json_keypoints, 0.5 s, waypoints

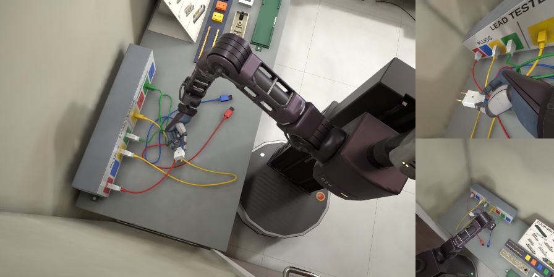R 290 -454 914, 63 75 -18, 63 -64 -44, 6, tips 12 25 104, 14 50 105, 6 38 53, -8 35 47, -18 35 43. Base. Camera 474 -284 1915, -26 -11 -96, -59 80 6
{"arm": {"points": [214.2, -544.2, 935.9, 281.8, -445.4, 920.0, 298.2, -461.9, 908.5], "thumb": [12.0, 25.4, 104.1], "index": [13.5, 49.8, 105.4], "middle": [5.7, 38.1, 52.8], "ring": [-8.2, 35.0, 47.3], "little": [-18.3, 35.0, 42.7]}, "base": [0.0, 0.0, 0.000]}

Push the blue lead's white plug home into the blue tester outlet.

{"arm": {"points": [223.6, -531.2, 920.1, 322.0, -462.4, 928.2, 329.6, -474.5, 914.2], "thumb": [14.5, 44.0, 97.6], "index": [16.4, 31.3, 99.2], "middle": [5.7, 38.1, 51.8], "ring": [-8.3, 35.5, 46.9], "little": [-18.1, 35.4, 42.3]}, "base": [0.0, -0.2, 0.000]}
